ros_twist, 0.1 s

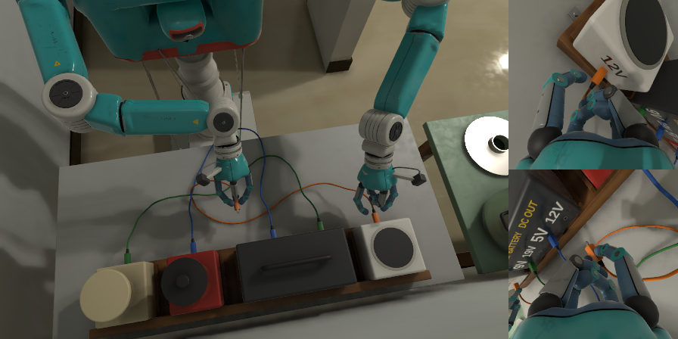R 553 71 83, 66 1 -75, -75 0 -66, 0, tips 0 17 97, 12 0 124, 0 -16 71, -9 0 123. L 622 400 68, 66 2 -75, 75 2 66, 0, tips 0 -17 97, 21 0 123, 0 16 71, -21 0 123. Base. Camera 744 79 840, -33 6 -94, 16 99 1

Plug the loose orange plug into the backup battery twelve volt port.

right_twist: {linear: {x: 0.024, y: -0.001, z: -0.018}, angular: {x: 0.00, y: 0.01, z: -0.10}}
right_gripper: {position: 0.000}
right_thumb: {thumb_x: 0.000, thumb_y: 0.000, thumb_z: 0.000}
right_index: {index_x: 0.000, index_y: 0.000, index_z: 0.000}
right_middle: {middle_x: 0.000, middle_y: 0.000, middle_z: 0.000}
right_ring: {ring_x: 0.000, ring_y: 0.000, ring_z: 0.000}
left_twist: {linear: {x: 0.000, y: 0.000, z: 0.000}, angular: {x: 0.00, y: 0.00, z: 0.00}}
left_gripper: {position: 0.000}
left_thumb: {thumb_x: 0.000, thumb_y: 0.000, thumb_z: 0.000}
left_index: {index_x: 0.000, index_y: 0.000, index_z: 0.000}
left_middle: {middle_x: 0.000, middle_y: 0.000, middle_z: 0.000}
left_ring: {ring_x: 0.000, ring_y: 0.000, ring_z: 0.000}
cmd_vel: {linear: {x: 0.000, y: 0.000}, angular: {z: 0.00}}
